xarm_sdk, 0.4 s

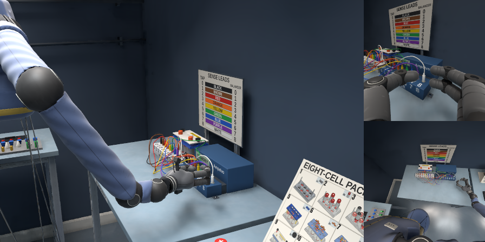R 699 -629 138, 86 50 -6, 50 -86 0, 23, tips 0 -24 159, 15 22 160, -15 22 160. Base. Camera 88 -1854 690, 39 88 -25, 91 -41 -2
arm.set_servo_cartesian([698.9, -629.2, 138.3, 176.1, -86.4, 34.2])
arm.set_gripper_position(127)
arm.move_thumb(0.0, -23.6, 158.8)
arm.move_index(15.2, 21.6, 160.0)
arm.move_middle(-15.2, 21.8, 159.7)
base.move(0.0, 0.0, 0.0)

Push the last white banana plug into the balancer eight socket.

arm.set_servo_cartesian([685.7, -637.4, 191.4, 176.0, -86.6, 34.7])
arm.move_thumb(0.0, -23.9, 159.0)
arm.move_index(15.2, 22.0, 160.3)
arm.move_middle(-15.2, 22.1, 159.9)
base.move(-0.1, 0.0, 0.0)
